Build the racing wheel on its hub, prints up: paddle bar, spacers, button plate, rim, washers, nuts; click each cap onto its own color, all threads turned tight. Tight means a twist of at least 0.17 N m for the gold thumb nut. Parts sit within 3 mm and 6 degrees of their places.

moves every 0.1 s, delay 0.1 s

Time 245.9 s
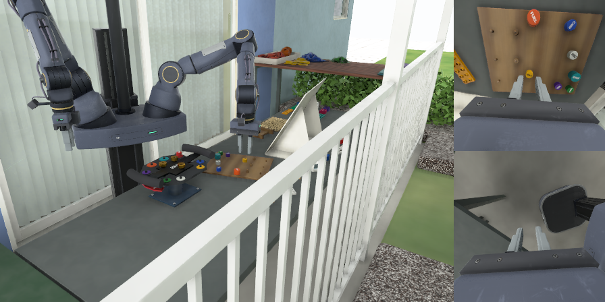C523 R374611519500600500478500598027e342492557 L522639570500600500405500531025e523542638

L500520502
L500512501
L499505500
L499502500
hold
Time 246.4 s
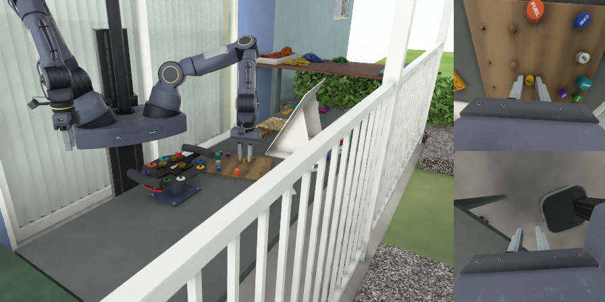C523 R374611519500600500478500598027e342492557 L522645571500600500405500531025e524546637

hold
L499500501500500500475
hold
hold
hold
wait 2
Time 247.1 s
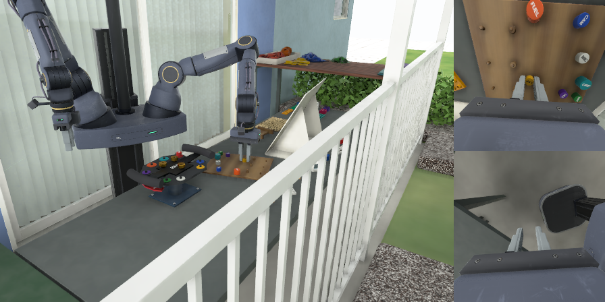C523 R374611519500600500478500598027e342492557 L522645571500600500405500531017e524545637

L500500500
L500494500
L499487500
L497475498
L494467494e492480501
L488464483e493483493
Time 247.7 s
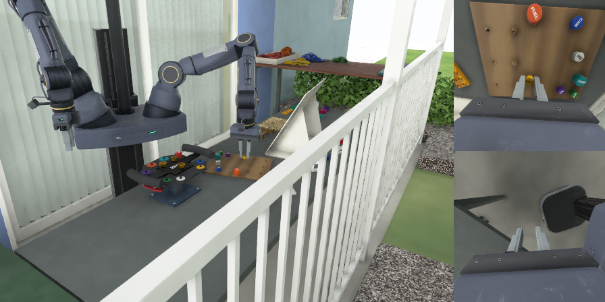C523 R374611519500600500478500598027e342492557 L521638570500600500405500531017e522539638

L481469472
L475473462
L472476457
L471478455e497500461
L470478454
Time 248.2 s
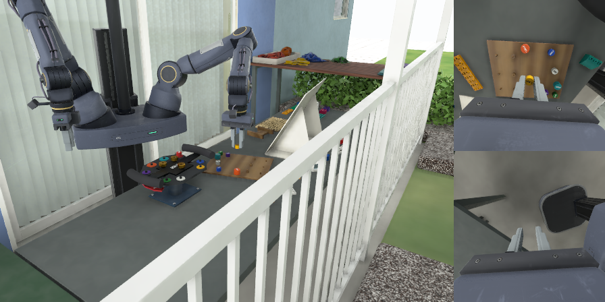C523 R374611519500600500478500598027e342492557 L511623553500600500405500531017e520536623

L470479454
L470480455
L469484454e488505457
L469489453
L469495451
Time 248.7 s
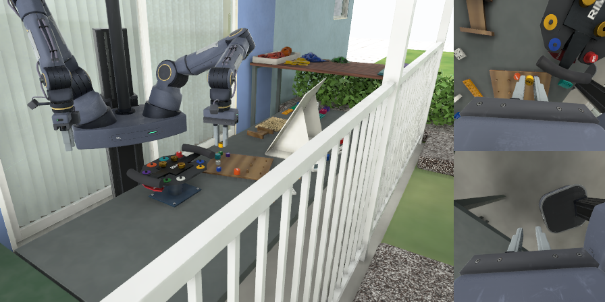C523 R373611519500600500478500598027e342492557 L496613529500600500405500531017e515538600

L469498452
L472502457
L478505466e482513468
L486507479
L493507490
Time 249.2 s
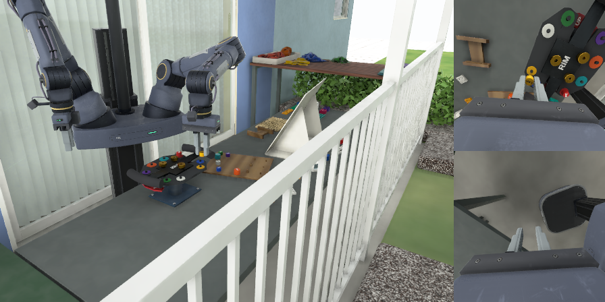C523 R373611519500600500478500598027e342492557 L483613507500600501405500531017e505544580

L498505498
hold
hold
hold
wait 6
L501503503
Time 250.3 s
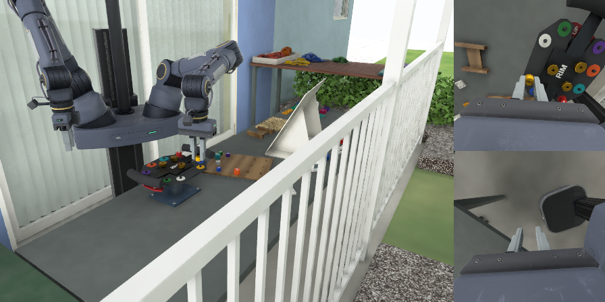C523 R373611519500600500478500598027e342492557 L482614506500600500405500531017e505544580

L502506506
L503510510
L502512511
L502512507
L500510504
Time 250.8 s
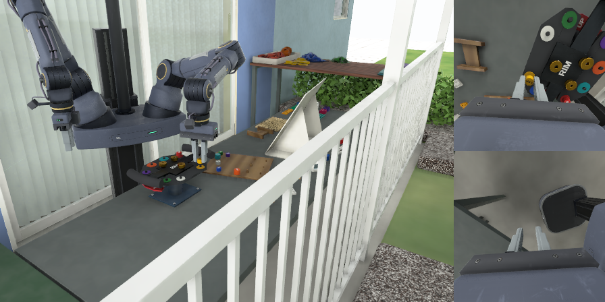C523 R373611519500600500478500598027e342492557 L483619509500600500405500531017e507545582

L500508502
L500506501
hold
hold
hold
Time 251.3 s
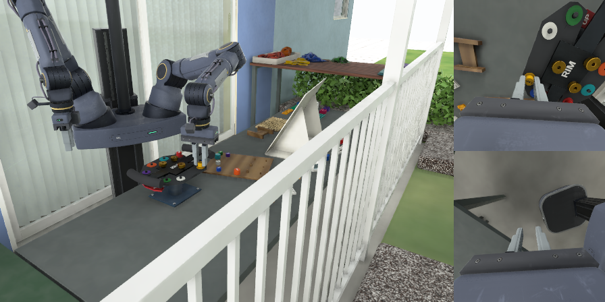C523 R373611519500600500478500598027e342492557 L483621509500600500405500531017e507546582

L499501501
L499503501
L499506501
L500508501
L500511501
L500514501
L500516501
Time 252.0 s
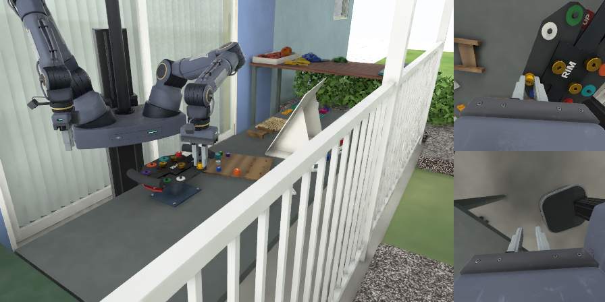C523 R373611520500600500478500598027e342492557 L483622509501600500405501531017e507546581

L500518501
L500519501
L500520501
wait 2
L500504500
L500506501
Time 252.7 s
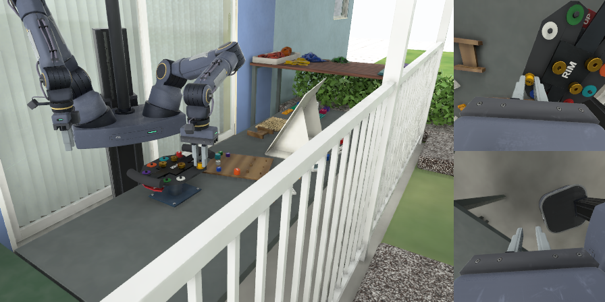C523 R373611520500600500478500598027e342492557 L483622509501600500405501531017e507546581

L500505501
L500504501500499501510
L500503501500499501508
L499503501500500501500
hold
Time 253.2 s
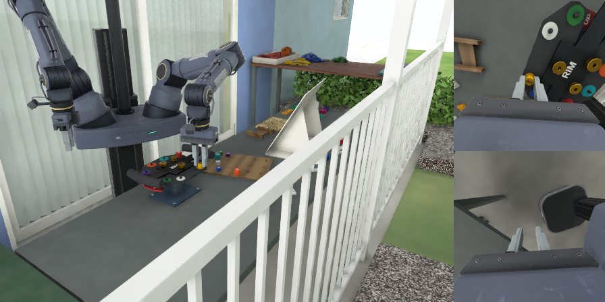C523 R373611519500600500478500598027e342492557 L483622509501600500405501530026e507546582

L499501501
L500495501
L500488502
L501479505
L503475511e503486512
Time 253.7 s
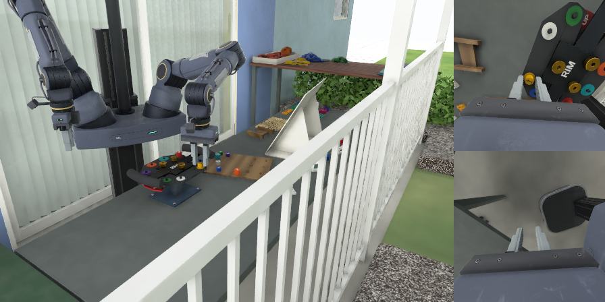C523 R373611519500600500478500598027e342492557 L483619510500600500405500530025e507543583

L508480524e510485523
L513491537e516485534
L516499547e518484542
L518505552e517485546
L517511550e514489543
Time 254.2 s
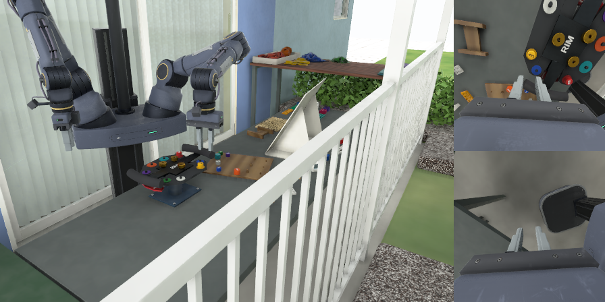C523 R374611519500600500478500598027e342492557 L488612526500600500405500530025e514535601

L516519546e512494539
L513530538e510503528
L510540531e510510519
L507542524e509514510
L505535517e508513506
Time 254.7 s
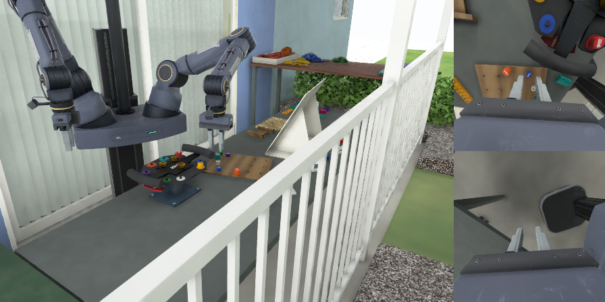C523 R374611519500600500478500598027e342492557 L496628547500600500405500530025e519538614

L503526511
L501515505
L500507502
hold
hold
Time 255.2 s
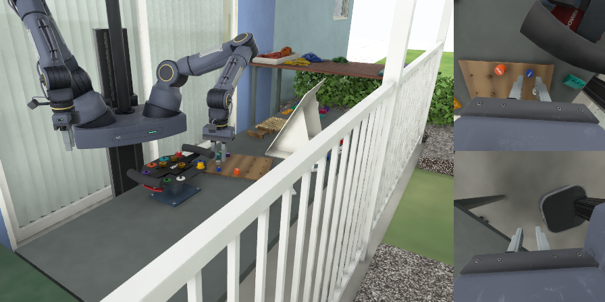C523 R374611519500600500478500598027e342492557 L497635550500600500405500530025e521541614

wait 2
L499506501
L499513501
L499520500
L499523500
L499519501
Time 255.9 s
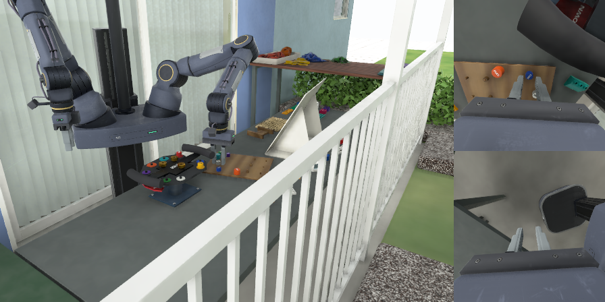C523 R374611519500600500478500598027e342492557 L496642550500600500405500530025e522545612

L500511501
L500505500
L499502500
hold
hold
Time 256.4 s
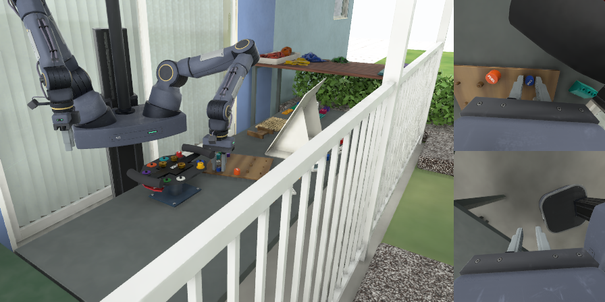C523 R374611519500600500478500598027e342492557 L496645550500600500405500530025e522546611

L500500501500500500475
hold
hold
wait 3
L499500500
L499496500
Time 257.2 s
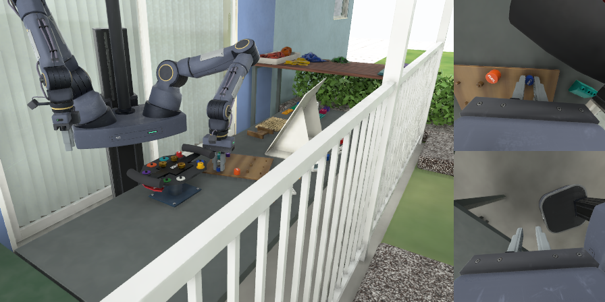C523 R374611519500600500478500598027e342492557 L496645550500600500405500530017e522546611

L499489500e499494504
L499478500e498487508
L499468499e495481509
L496459494e492476506
L493456489e490477501
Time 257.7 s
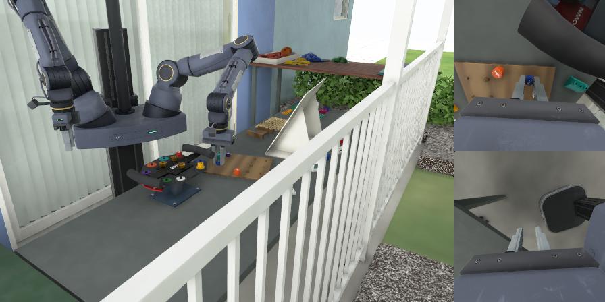C523 R374611519500600500478500598027e342492557 L496635549500600500405500530017e520540614

L490455482500501500500e489479494
L488458477e489484488
L485468471500502500500e490493478
L481477464e489499469
L478487458500502500500e487506460
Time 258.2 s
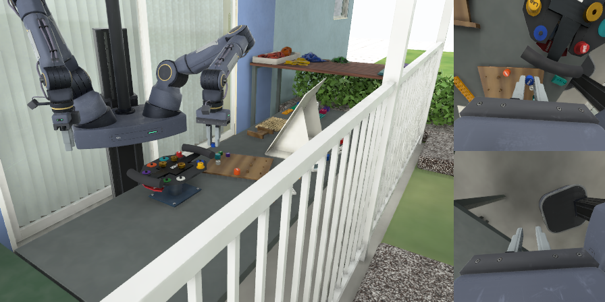C523 R374611519500600500478500598027e342492557 L489613535500600500405500533017e515534606

L477495457500502500500e486510459
L480502462e486512463
L484506470499501499500e488511470
L490508482499501499500
L495507492
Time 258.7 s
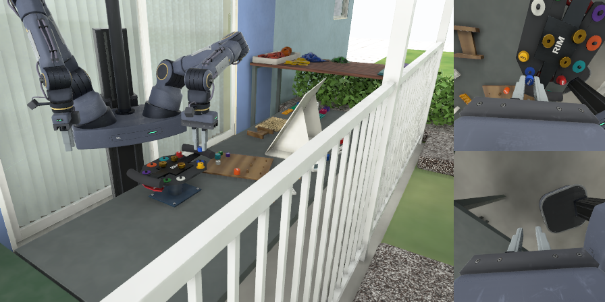C523 R373611519500600500478500598027e342492557 L481613518500600500406500535017e509539589

hold
L500502500
L500501501
hold
hold
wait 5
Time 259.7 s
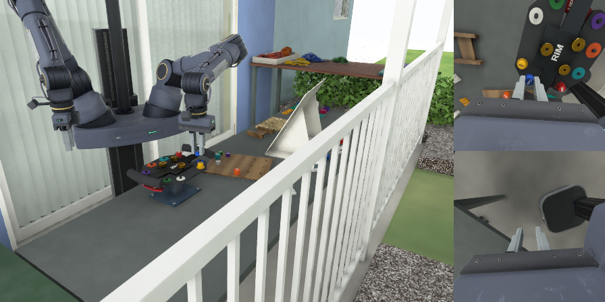C523 R373611519500600500478500598027e342492557 L480614517500600500406500535017e509540588

L501503503
L502506506
L503510509500500501500
L503513510
L502513507
L500510503
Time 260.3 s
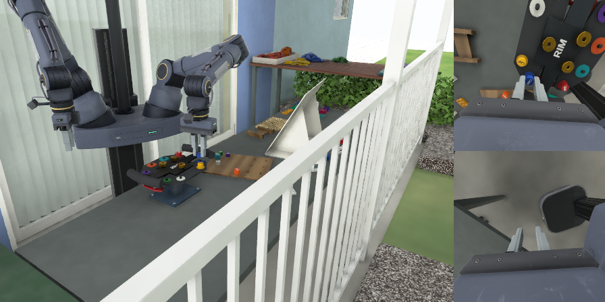C523 R374611519500600500478500598027e342492557 L482618520499600500406500535017e511541590

L499507501
L500505501
L500503501
hold
hold
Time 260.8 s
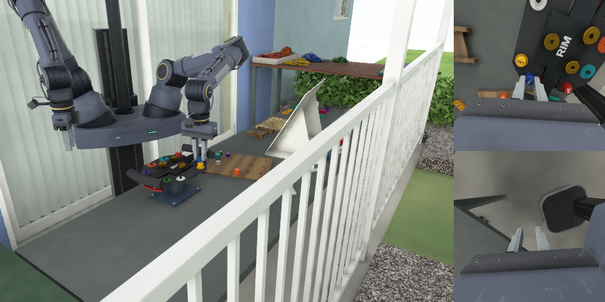C523 R373611519500600500478500598027e342492557 L482621520499600500406500535017e511542590

hold
L500502501
L500505501
L500507501
L500510501
L500513501
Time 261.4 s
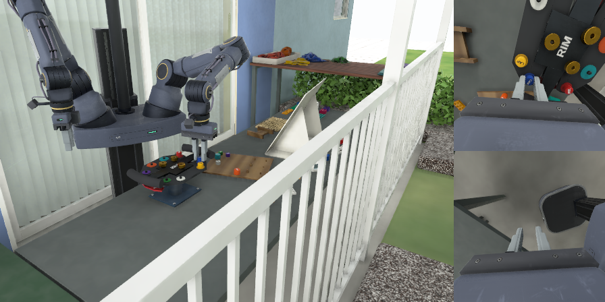C523 R373611520500600500478500598027e342492557 L482621520500600499406500535017e511542590

L500516501
L500517501
L500518501
L500519501
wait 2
L500504500
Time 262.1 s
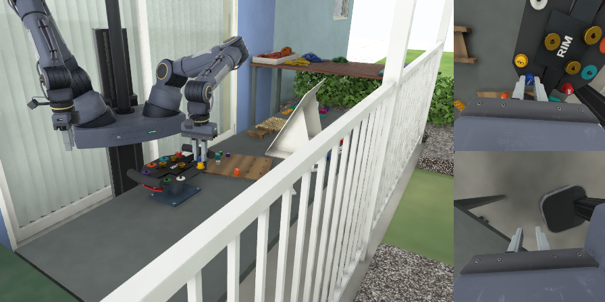C523 R373611520500600500478500598027e342492556 L482622520500600499406500535017e511542589

L500505501
L499504501
L499503501499500499510
L499502501500500500508
L499502501500500500500
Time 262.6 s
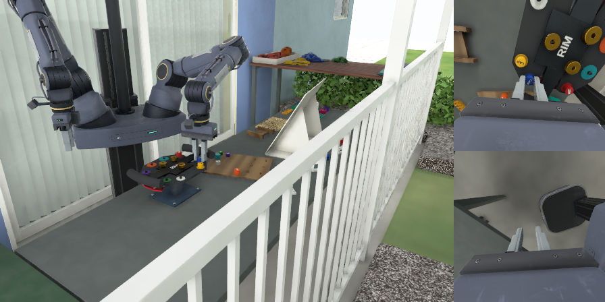C523 R373611519500600500478500598027e342492557 L482622520500600500406500535017e511541589

hold
hold
hold
hold
L500496500
L500489501
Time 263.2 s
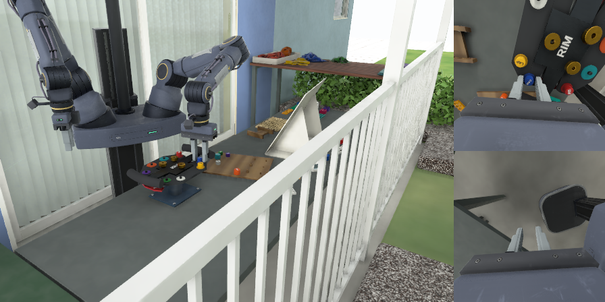C523 R374611519500600500478500598027e342492557 L482621520500600500406500535025e511541589

L503480503
L507476506
L517481513e506490518
L526490520500500500507e511494525
L536499526e514496531
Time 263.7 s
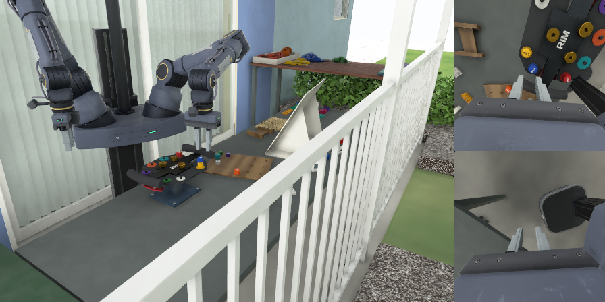C523 R373611519500600500478500598027e342492557 L490612526500600500406500535025e512536597

L540506528e513497533
L539516528e513502531
L535524526e512507525
L530533523e512512519
L526538520e511516514
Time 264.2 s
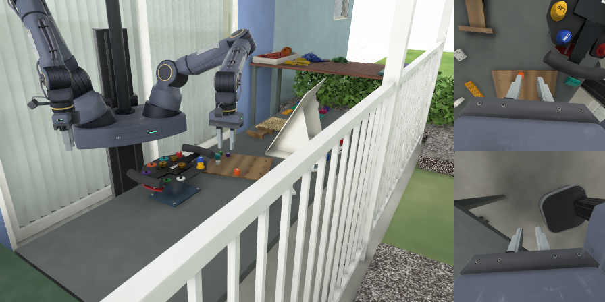C523 R374611519500600500478500598027e342492557 L508623539500600500406500535032e519538611

L520538516e509517509
L515531511e507515505
L509522507
L504513503
hold
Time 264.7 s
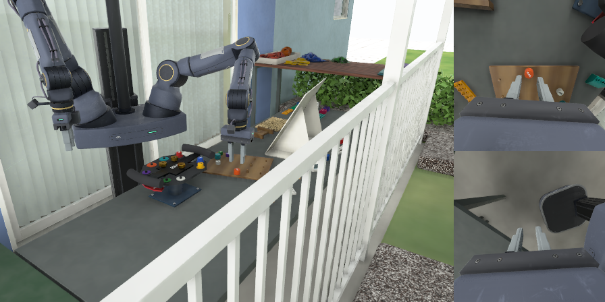C523 R374611519500600500478500598027e342492556 L514635543500600500406500535032e522545614

L500502501
hold
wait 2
L499506500
L499512500
L499519500
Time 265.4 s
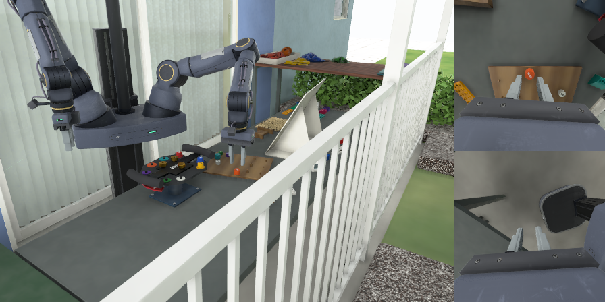C523 R374611519500600500478500598027e342492557 L514637543500600500406500535032e523546614

L499522500
L499519501
L499511501
hold
hold
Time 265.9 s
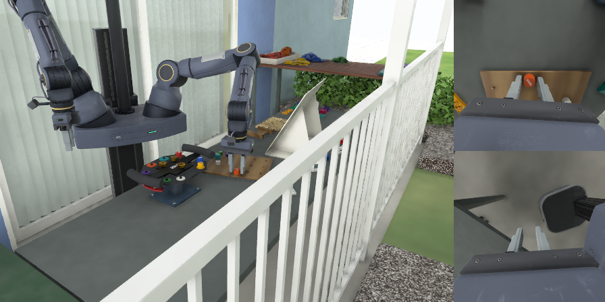C523 R374611519500600500478500598027e342492557 L513644543500600500406500535032e523550612

hold
L499501500500500500468
hold
hold
hold
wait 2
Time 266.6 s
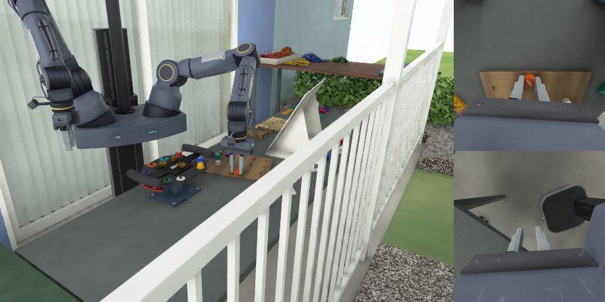C523 R374611519500600500478500598027e342492557 L513644543500600500406500535021e523550612

L500497501
L500492501
L499482500e498489505
L496470499e497485506
L490462497
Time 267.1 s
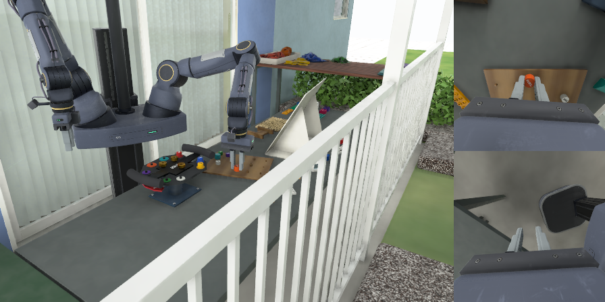C523 R374611519500600500478500598027e342492557 L513637543500600500406500535020e523547613

L482458493
L473459489
L466460486
L461466484e487484483
L457472482e487489478
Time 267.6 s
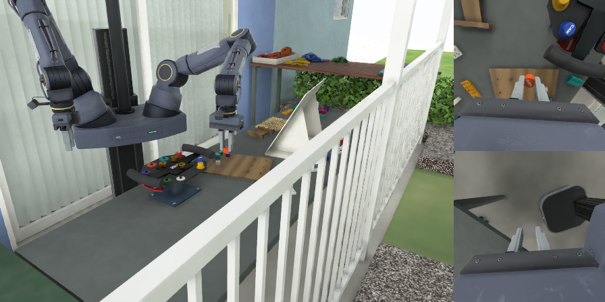C523 R374611519500600500478500598027e342492557 L499617537500600500406500535020e517535609

L454481480e486493473
L450489478e484497467
L448497478e483501464
L447499477e481503462
L449500478e478504462
